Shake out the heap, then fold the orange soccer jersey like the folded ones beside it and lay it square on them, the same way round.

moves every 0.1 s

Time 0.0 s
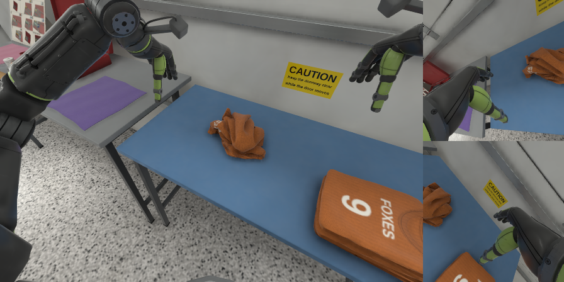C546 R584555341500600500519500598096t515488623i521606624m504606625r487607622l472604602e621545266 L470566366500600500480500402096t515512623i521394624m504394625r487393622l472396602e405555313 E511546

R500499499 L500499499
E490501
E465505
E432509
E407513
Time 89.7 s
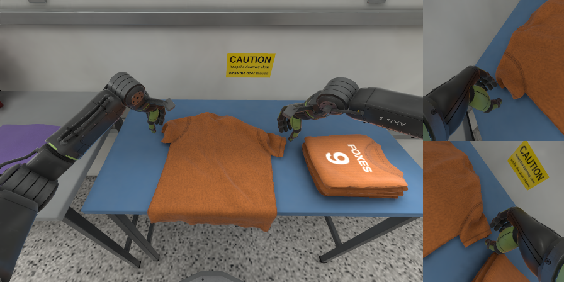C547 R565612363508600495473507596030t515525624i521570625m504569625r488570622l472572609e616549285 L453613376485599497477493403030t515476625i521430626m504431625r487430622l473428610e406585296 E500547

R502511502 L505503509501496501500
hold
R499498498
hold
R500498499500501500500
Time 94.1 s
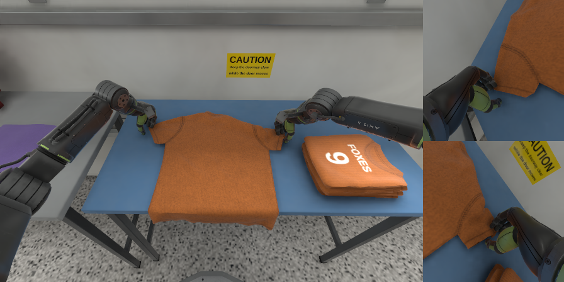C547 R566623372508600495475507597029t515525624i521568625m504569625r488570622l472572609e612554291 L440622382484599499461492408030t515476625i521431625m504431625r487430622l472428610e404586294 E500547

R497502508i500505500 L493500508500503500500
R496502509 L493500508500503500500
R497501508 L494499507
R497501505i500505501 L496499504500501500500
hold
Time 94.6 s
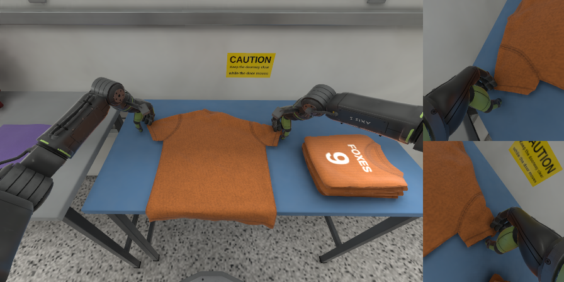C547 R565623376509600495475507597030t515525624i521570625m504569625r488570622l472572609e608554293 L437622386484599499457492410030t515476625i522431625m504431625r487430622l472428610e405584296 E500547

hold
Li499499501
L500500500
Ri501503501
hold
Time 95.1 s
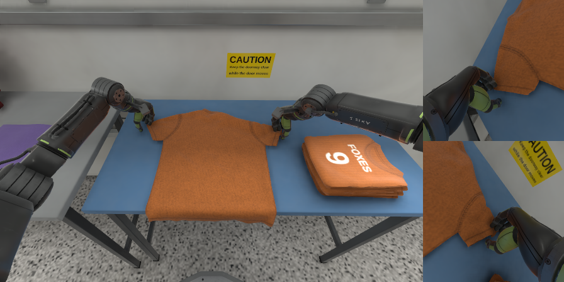C547 R565623376509600495475507597030t515525624i521570625m504569625r488570622l472572609e608554294 L437622386484599499457493410030t515476625i521431626m504431625r487430622l472428610e405584296 E500547

hold
hold
Ri500502501
Li500498500
hold
hold
Li501499500
hold
hold
L499501499
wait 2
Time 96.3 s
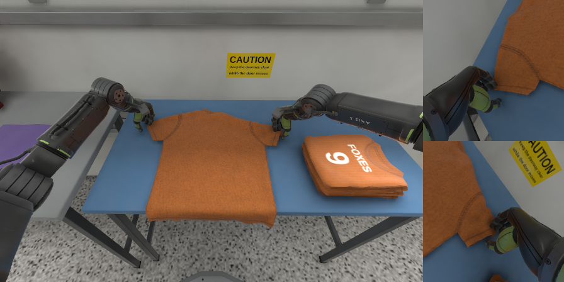C547 R565623376508600495475507597030t515525624i521569626m504569625r488570622l472572609e608554294 L437622386484599499458493410030t515476625i521431625m504431625r487430622l472428610e405585296 E500547

L500501499
hold
Li499499500
hold
R500501499
R500501502 L499501501
R499502505i501502500 L499501503
R499502507500499500500 L499501505500499500500
R499502508 L499501506
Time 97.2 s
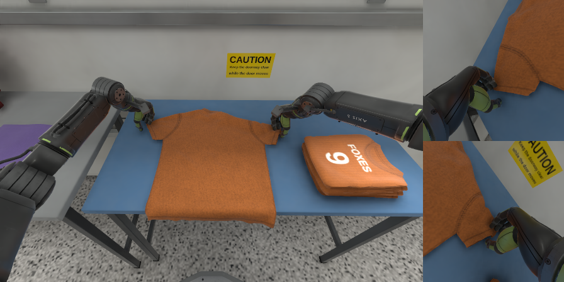C547 R565623378508600496475506597029t515525624i522568625m504569625r488570622l472572609e607555295 L437622387485599499458493409029t515476625i521432625m504431625r487430622l472428610e406584297 E500547

R499501508 L500502505501499500500
R499502508 L500502505i501497501
R500502508i499504500 L500501505
R500502508500500500500i499504501 L499501505500499500500i501495502
R500502508 L500502505
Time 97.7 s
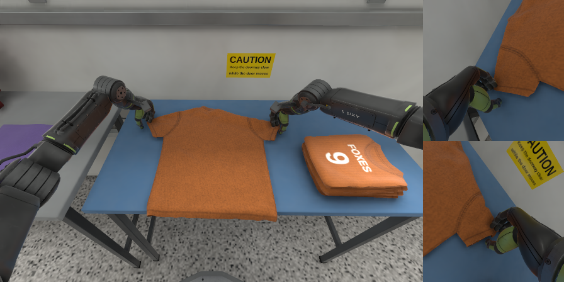C547 R564623383508600496475506597029t515525624i521569625m504569625r488570622l472572609e604556297 L437622391485599500460494409029t515476625i521432625m504431625r487430622l472428610e408584298 E500547

R499502507i500504501 L500502505
R499502508 L500502506501499500500i500495501
R499502508501500500500 L499502506
R499502508 L499502505i500494501
R500502508 L500502505
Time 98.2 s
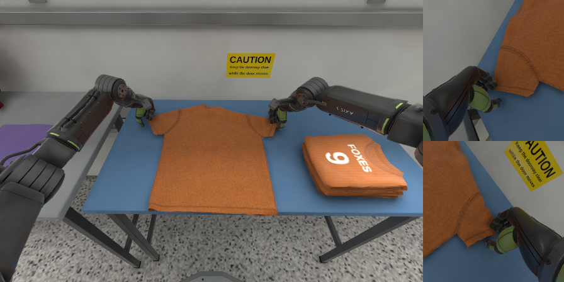C547 R564623388508600497474505597029t515525624i521569625m504569625r488570622l472572609e601557300 L437622394485599501460495408030t515476625i521431626m504431625r487430622l472428610e410583300 E500547

R499502508i500504501 L500501505500499500500
R499502508 L500502505
R499502508i500504501 L499502505i500496500
R500502507500499500500 L499502505500499501500
R499502505
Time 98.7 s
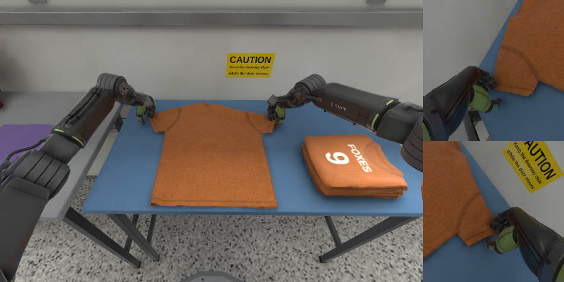C547 R564623392507600498474504596030t515525624i521569625m504569625r488570622l472572609e597558302 L437622397485599502462496408030t515476625i521430625m504431625r487430622l472428610e413581302 E500547

Ri501504501 L500501501
L500501500500500500500
hold
Li500498501
hold
R500498498500501500500 L500496498
R500493497 L500490497500501499500i500498500
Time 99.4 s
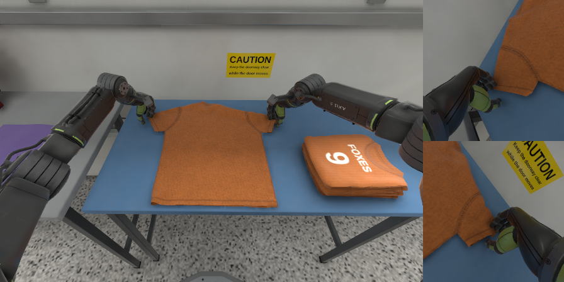C547 R564623392507600498474504597030t515525624i521571626m504569625r488570622l472572609e597558302 L436622397485599502462496408031t515476625i521429626m504431625r487430622l472428610e412581302 E500547

R500486497501501500500 L500483497
R500481497502501501500i500499500 L500479497500501498500i500502500
R500480496502501501500i499497499 L500479496499502498500i500503500
R500482496502501501500 L500482495499502498500
R500485495502501501500i500498499 L501486493500502499500
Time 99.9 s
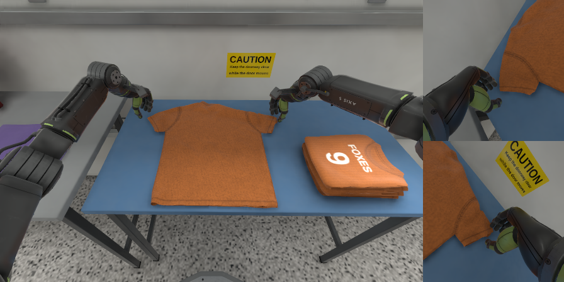C547 R564615391506600501476501597030t515525624i521570625m504569625r488570622l472572609e600554300 L436613395489599501459496409030t515476625i521430626m504431625r487430622l472428610e410578302 E500547

R499486495502501501500i500499500 L503489492500503499500
R500488494502501501500 L507491488499504498500
R500488494502501502500 L511492485500505498500
R500488493503501502500 L516492482500507498500
R499488493503501501500 L520492479499508499500
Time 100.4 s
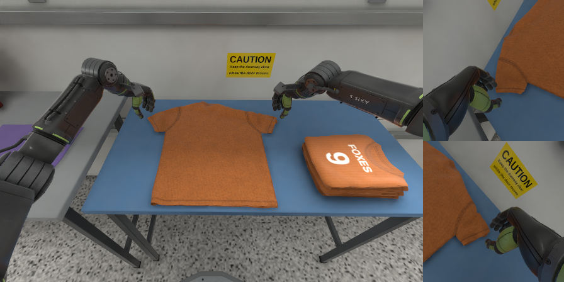C547 R564608388503600505478496597030t515525624i521569625m504569625r488570622l472572609e605551296 L442608388492600502451498413030t515476625i521431626m504431625r487430622l472428610e407580299 E500547

R500490492503501501500 L523493476499508499500
R500490492503501501500 L525494474500509498500
R499489491503501501500 L528493472499510498500
R499489491503501502500 L530493471499510499500
R500490491503501502500 L532494470499510499500
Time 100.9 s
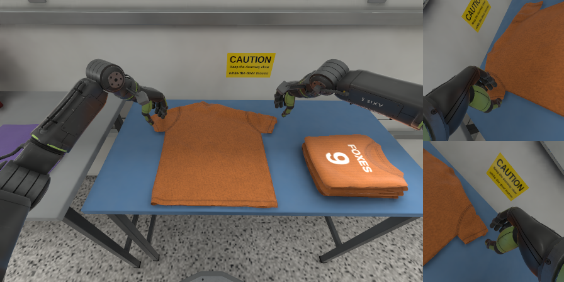C547 R563603385501599511480490598030t515525624i521569625m504569625r488570622l472572609e609549292 L456605374494600502437498422030t515476625i521431626m504431625r487430622l472428610e404583296 E500547

R500491491503500501500 L534495468499511498500e500503498
R499491491503500501500 L535495467499511498500
R499491491503501501500 L535494467499511498500
R500491491503501501500 L535495467499512499500
R499491490503500502500 L535495467499512499500
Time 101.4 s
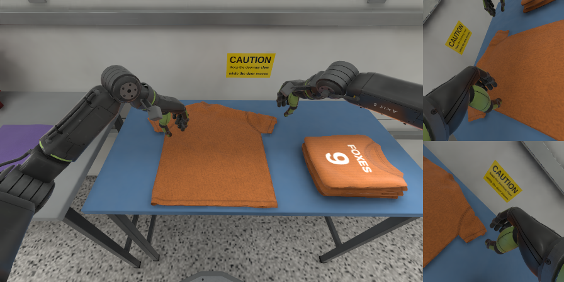C547 R563599381500599516482484597030t515525624i521569625m504569625r488570622l472572609e614549288 L474603357496600502422499437030t515476625i521431626m504431625r487430622l472428610e406586296 E500547

R499492491503500502500 L535495468499511499500
R499492491503501501500 L534496469499510499500
R499492491502501501500 L533496470499510499500
R499493492502501501500 L531496470499510498500
R499493493503500501500 L529495472499510498500
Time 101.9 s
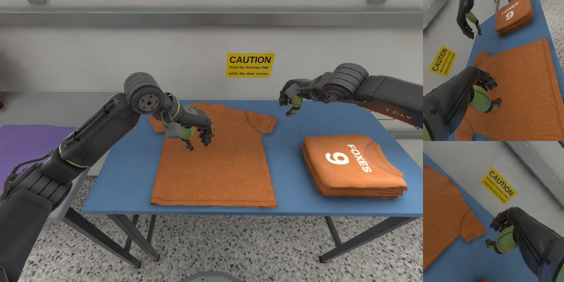C547 R563595376497598521483479596030t515525624i521569625m504569625r488570622l472572609e617549284 L493601340499600502411500454030t515476625i521431626m504431625r487430622l472428610e412588298 E500547

R499493493 L526496475499509499500
R499494493502500500500 L523496478499508500500
R499494494502501501500 L520496480499507499500
R499495496 L513497486
hold
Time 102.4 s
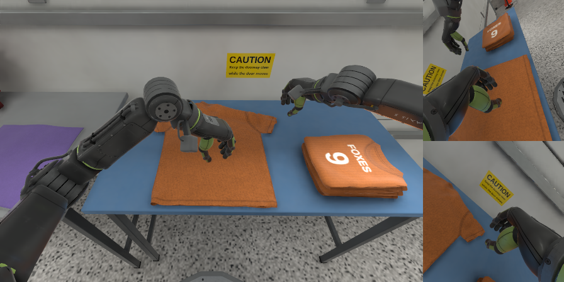C547 R563593374496597525484475596030t515525624i521569625m504569625r488570622l472572609e619549281 L504600329500600500406500466030t515476625i521431626m504431625r487430622l473428610e419589301 E500547

L500499499
L499499500500500500500
hold
hold
R499499498
hold
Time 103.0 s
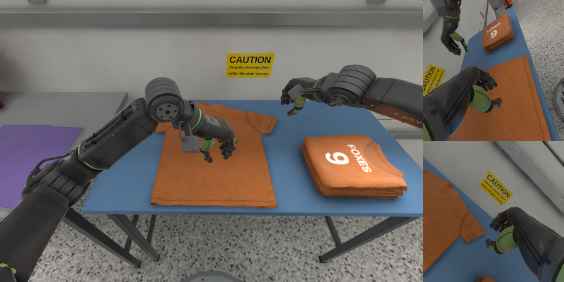C547 R562593374496597525484475596030t515525624i521569625m504569625r488570622l472572609e619549281 L505600329500600500406500466030t515476625i521431626m504431625r487430622l473428610e420589301 E500547

hold
hold
R498499499
R497499498500500501500
R494499497499500504500
R492500497498500507500e499498501
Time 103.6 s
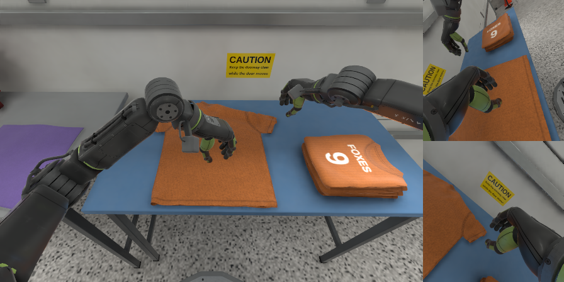C547 R561593373492597524485475596030t515525624i521569625m504569625r488570622l472572609e619549281 L505600329500600500406500466030t515476625i521431626m504431625r487430622l473428610e420589301 E500547

R489500496496501510500
R486500495495502513500
R483500494494502515500
R482499494494502518500
R480496494493503521500e499501501
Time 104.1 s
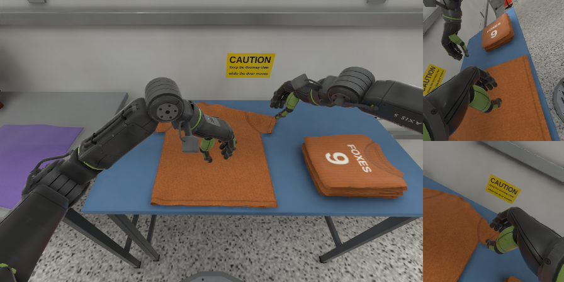C547 R552593370465593515495483598030t515525624i521569625m504569625r488570622l472572609e619550281 L505600329500600500406500466030t515476625i521431626m504431625r487430622l472428610e420589301 E500547

R478494494491504523500e500500500
R477490495491505525500e500502500
R477488496490506528500e500504500
R479484497488507531500e500505500
R481480500487508532500e500507500
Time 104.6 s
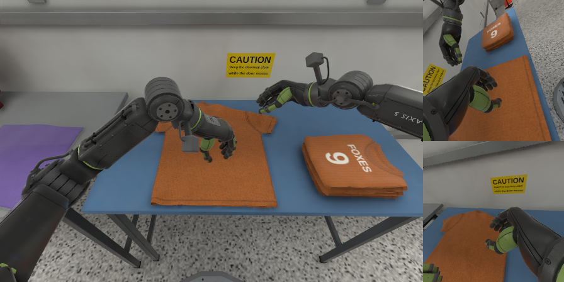C547 R539586369424565505510504599030t515525624i521569625m504569625r488570622l472572609e619551281 L505600329500600500406500466030t515476625i521431626m504431625r487430622l473428610e420589301 E500547

R484477503487510534500e500506501
R488474506486511536500e500504501
R494472509485513538500e500506500
R500471513484514539500e500507500
R507471517483515540500e500506500
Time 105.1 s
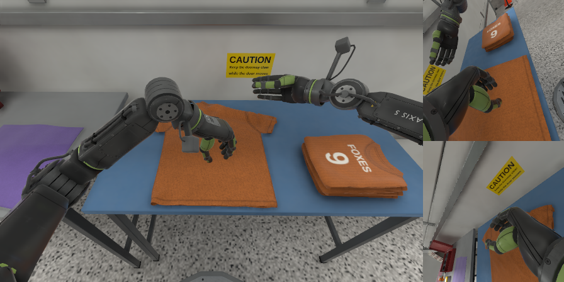C547 R535570375402504517517541590030t515525624i521569625m504569625r488570622l472572609e619554281 L505600329500600500406500466030t515476625i521431626m504431625r487430622l473428610e420589301 E500547

R515473521482516540500
R523478523481518541500
R527481524481518541500
R526483522483517539500
R518483519485514535500e496504505
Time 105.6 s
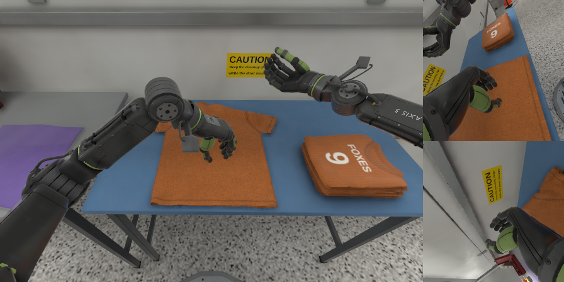C547 R549557389432450554497575567030t515525624i521569625m504569625r488570622l472572609e619557281 L505600329500600500406500466030t515476625i521431626m504431625r487430622l472428610e419589301 E500547

R511482515487511532500e495504506
R508486514486510530500e494505507
R507491512485510529500e494504507
R507498511484509528500e493505508
R505503509483508526500e493503508
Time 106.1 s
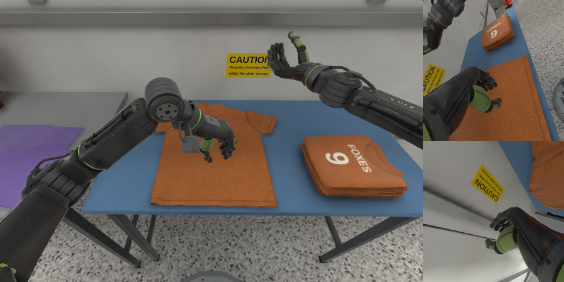C547 R556553397476442578464580548030t515525624i521569625m504569625r488570622l472572609e616560285 L505600329500600500406500466030t515476625i521431626m504431625r487430622l472428610e420589301 E500547

R502509507481507525500e492504509
R499513504479506524500e494505506
R495517501478505523500e493505507
R491518498478504522500e493504507
R491520497478504521500e493503507
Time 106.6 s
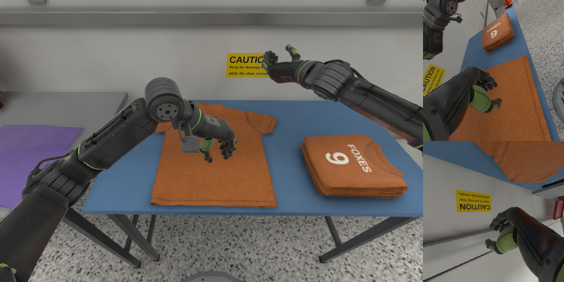C547 R555563399505474596434572522030t515525624i521569625m504569625r488570622l472572609e612562288 L505600329500600500406500466030t515476625i521431626m504431625r487430622l472428610e420589301 E500547

R497521499476506520500e492502508
R508524501472511520500e491504508
R516526501469515521500e490503509
R518527497468516521500e490499510
R513524492468515521500e490500509
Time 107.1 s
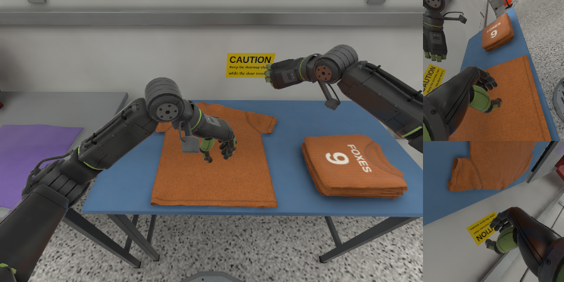C547 R562579399527533591413549508030t515525624i521569625m504569625r488570622l472572609e608563293 L505600329500600500406500466030t515476625i521431626m504431625r487430622l472428610e420589301 E500547

R507521487469513520500e489502509
R501521484470512520500
R499520484472512521500
R498519485474513520500
R497516487477512518500
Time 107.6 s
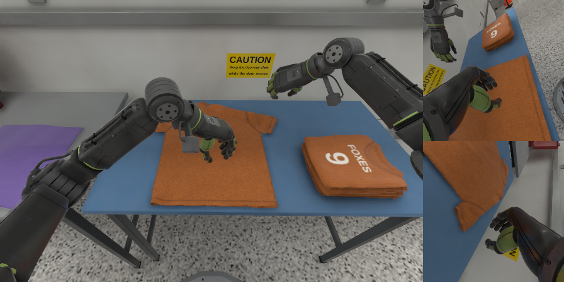C547 R562593390521582553402517512030t515525624i521569625m504569625r488570622l472572609e603564297 L505600329500600500406500466030t515476625i521431626m504431625r487430622l473428610e420589301 E500547

R496513489481511516500
R496510491484509513500
R496508492486507510500
R497505493489506508500
R497504494492505506500
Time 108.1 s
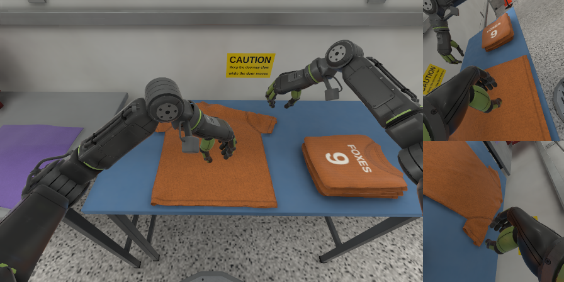C547 R560599385507596527403500525030t515525624i521569625m504569625r488570622l472572609e600566298 L505600329500600500406500466030t515476625i521431626m504431625r487430622l472428610e420589301 E500547

R498502495495503504500
R498500497498501502500
hold
R499498499500500500500
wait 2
R500502500 L507502495500502500500
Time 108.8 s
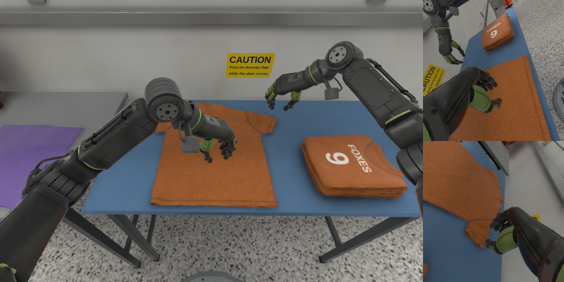C547 R560599384505597524404498526030t515525624i521569625m504569625r488570622l472572609e600567299 L505600329500600500406500466030t515476625i521431626m504431625r487430622l472428610e420589301 E500547

R500506501 L516505490500504499500
R501508502501501501500 L523507487501506499500
R501509502 L526508486501506499500
R501510502 L528509485500507499500
R500510502501500500500 L529509484500507499500
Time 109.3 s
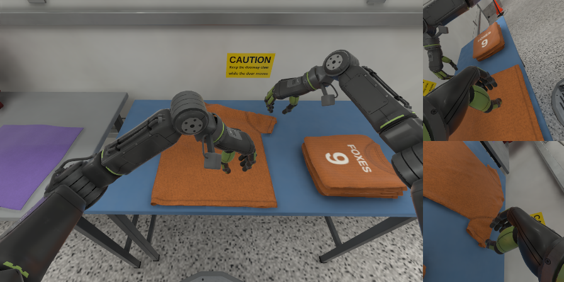C547 R560605385504597524404497527030t515525624i521569625m504569625r488570622l472572609e599569299 L519605322501600500403501477030t515476625i521431626m504431625r487430622l472428610e428592302 E500547

R501511502 L529509484500507499500
R501512502501500501500 L530510483500507499500
R500512502501501501500 L529510484501507499500
R500511502 L527510485501507498500
R500511502 L524510486500506498500
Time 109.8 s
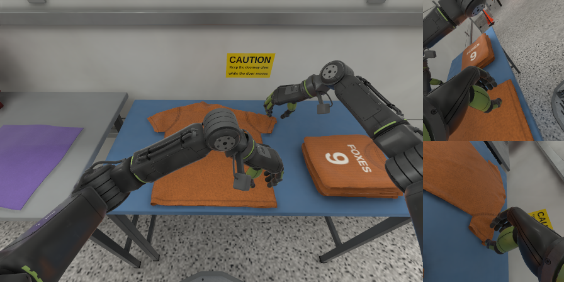C547 R561612387503597526404496528030t515525624i521569625m504569625r488570622l472572609e597573298 L534611314503600500401503490030t515476625i521431626m504431625r487430622l472428610e440595302 E500547

R500511501501500500500 L521511488500505499500
R500510501 L516510491500504499500
R500509501 L511510493500503499500
R499509500 L507510496
R499509499 L504512497500501500500
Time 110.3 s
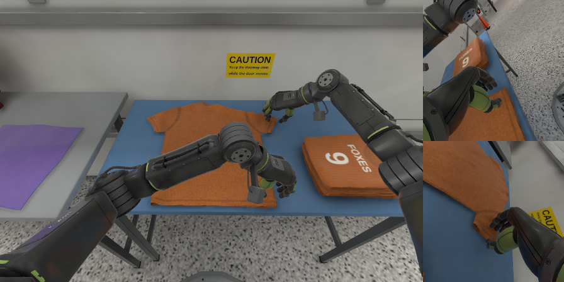C547 R561618388503596526404495528030t515525624i521569625m504569625r488570622l472572609e596575298 L542617311504600500400504496030t515476625i521431626m504431625r487430622l472428610e446597301 E500547

R499509499 L503512497500501500500
R499508500 L503511498
R499507500 L502510499501501500500
R499506499 L501508498
L500504498
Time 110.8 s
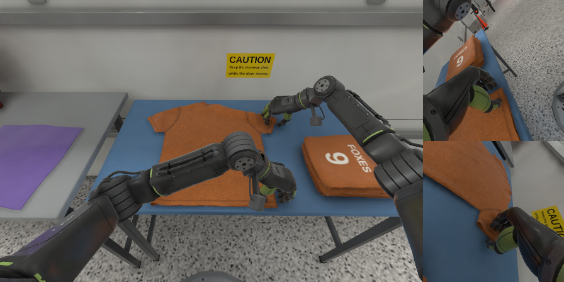C547 R561623388503596526404495528030t515525624i521569625m504569625r488570622l472572609e595577298 L543623310504600500400504498030t515476625i521431626m504431625r487430622l473428610e447600299 E500547

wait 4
R499499499
hold
L499500499
R499499499500500501500
hold
R499499499500500500500
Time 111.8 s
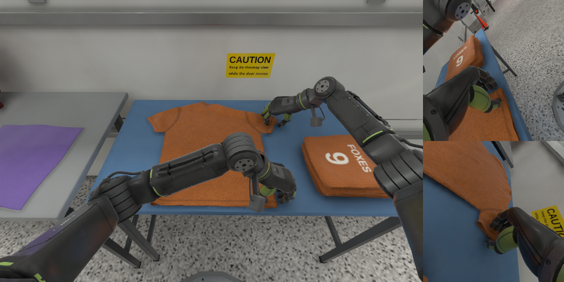C547 R561623388502596526404494528030t515525624i521569625m504569625r488570622l472572609e595578298 L543623310503600501400503498030t515475625i521431626m504431625r487430622l472428610e447600299 E500547

R499500499 L499501500499500501500t500500499
R499502500 L499502500499500503500
R500503500 L500502500500500503500
R500504500 L500502499500500503500t500501500
hold
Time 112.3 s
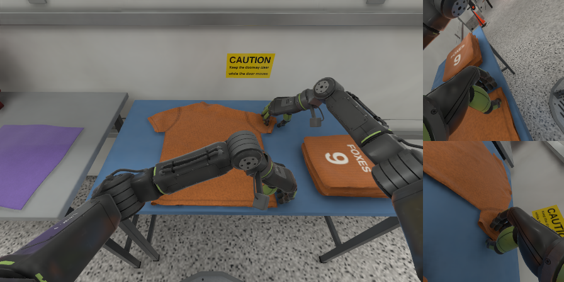C547 R562623389502596527404495528029t515525624i521569625m504569625r488570622l472572609e594578299 L543623310499600500400499498030t515475624i521431626m504431625r487430622l473428610e449599300 E500547

Rt500499500 L499502500t500501501
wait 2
Rt499499501
Li500500499
Rt499503501i500495500m500495500r500494500l500495500 Lt500496501i500506500m500505500r500505500l500505500
R500503499t500504500 Lt500496500
Rt500505500i500495500m500495500r500494500l500495500 Lt500495500m500506500r500505500l500505500
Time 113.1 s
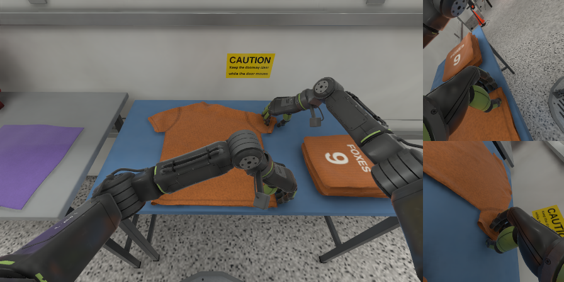C547 R562623389503596527404495528025t514526625i521566626m504566625r488565622l472568609e594578299 L543623311498600500400498498024t515474625i521435626m504434626r487434622l472432610e449598301 E500547

Rt501506500i500494500m500495500r500494500l500495500 Lt500494500i500506500m500506500r500505500l500506500
Rm500495500r500494500l500495500 Li500507500m500506500r500505500l500506500
Rt501506500i500494500m500495500r500494500l500495500 Lt500495500m500506500r500505500l500506500
Rt501507500i500494500m500495500r500494500l501495500 Lt500493499i500507499m500506499r500506500l500506500
Rt501507500i500494500m500495500r500494500l501495500 Lt500493499i500507499m500506499r500505500l500506500
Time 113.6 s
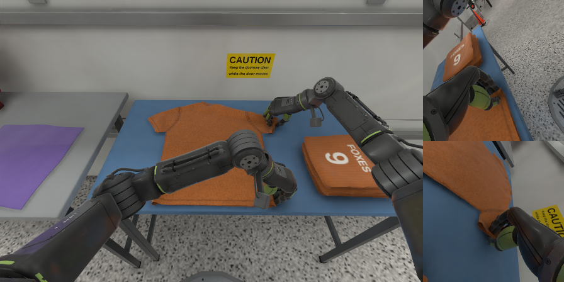C547 R562623389502596527404495528012t514532625i521559626m504559625r488557622l472561609e594578299 L543623311498600500400498498011t515469625i521443626m504443626r487441622l472441610e449598301 E500547

Rt501507500i500493500m500495500r500494500l500495500 Lt500493500i500506500m500505500r500506500l500506500
Rt501507499i500493499m500495500r500494499l500495500 L499502499t500494500i500505500m500504500r500506500l500506499
Rt500507500i500492499m500495500r500494499l500495500 Lt500496500i500506499m500504500r500506500l500506499
R501504498t500507500i500492498m500495500l500495500 Lt501499499m500505500r500506500l501505500
Rt500508499m500494499l500495500 Lm500505500r500505500
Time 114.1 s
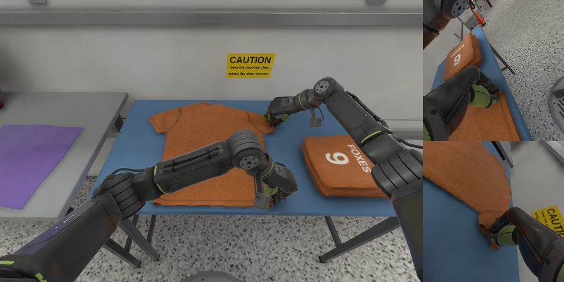C547 R561623389502596527404494528000t515539626i521554627m504553626r487548621l472553609e594578299 L543623310498600500400498498001t514465625i521450626m504449626r487450622l472450609e449598300 E500547

Rt501510496i499492497m500496498l500496500 Lt502482494i499509497m500503498
Rt503525490i498484494m500492496 Lt504468487i498516493m501505496
Rt505538480i497477489m501488493 Lt506457478i497522489m501508494
R501504499t506543477i498474488m501488493
Rm501488493
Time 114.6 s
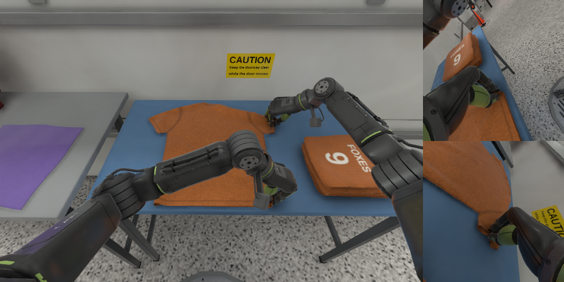C547 R561623389502596527404494528000t515541625i522553626m505551626r488547621l472549609e594578299 L543623310499600500400499498000t515463625i522450626m505450625r487453622l473451610e449598300 E500547

Lm500510494
L500503499
hold
Rm501495498 Lt505460478
hold
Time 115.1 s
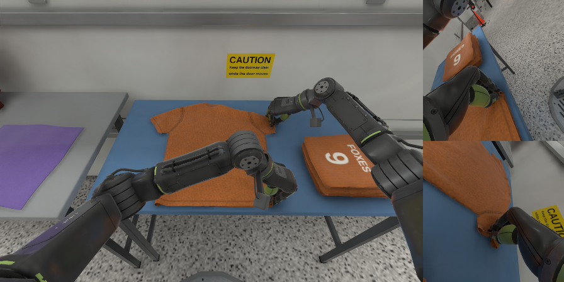C547 R562623389502596527404494528000t513547624i521552626m503545623r488547621l472549609e594578299 L543623310499600500400499498000t515462625i522450626m502453623r487453622l473451610e449598300 E500547

Ri497475488 L499502499
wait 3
Rm502494497
hold
R500504498
hold
Rm500493496
hold
hold
